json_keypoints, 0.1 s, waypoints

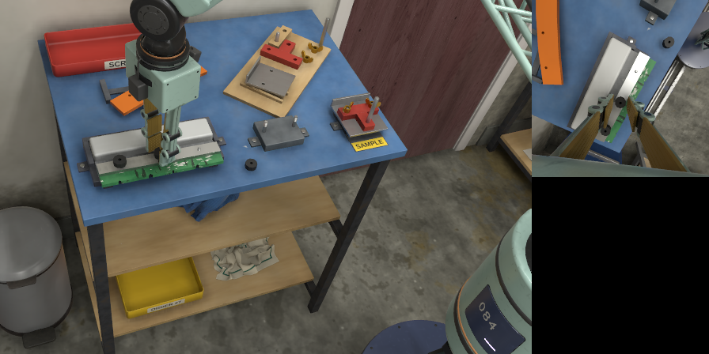R 671 -521 950, 0 0 -100, -32 95 0, 34. Camera 911 261 1869, -35 -54 -76, -91 37 15
{"arm": {"points": [671.0, -521.3, 1069.8, 679.6, -546.5, 949.7, 662.3, -495.1, 949.9]}}

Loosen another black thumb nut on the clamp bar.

{"arm": {"points": [671.1, -521.4, 1069.7, 666.5, -547.7, 949.6, 676.0, -494.2, 949.8]}}
